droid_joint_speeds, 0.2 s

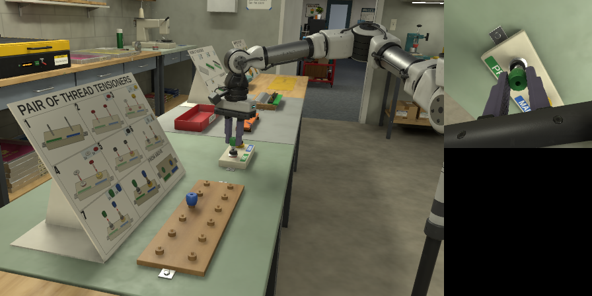R joints 84 109 -101 94 -72 78 132, 669 -328 72, 1 0 -100, 82 -58 1, 23. Torso joints 564. Camera 781 711 399, -7 -94 -32, -100 7 3

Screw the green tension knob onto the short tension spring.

[-0.06, 0.07, -0.08, -0.03, 0.08, -0.02, 0.71, 0.70, -0.001]
